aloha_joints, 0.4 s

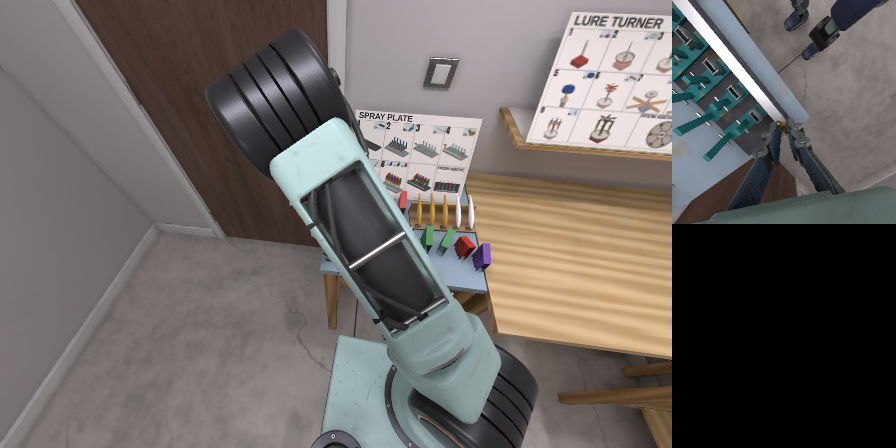R joints -60 45 -30 117 47 30 104, 376 243 48, 0 1 -100, -94 33 1, 13. Torso joints 434. Base. Camera -9 148 741, 57 11 -81, 19 -98 0
[-1.049, 0.791, -0.526, 2.050, 0.824, 0.521, 1.820, 0.09, 0.434, 0.000, 0.000, 0.000]

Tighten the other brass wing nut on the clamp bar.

[-1.063, 0.799, -0.541, 2.048, 0.845, 0.527, 1.884, 0.00, 0.434, 0.000, 0.000, 0.000]
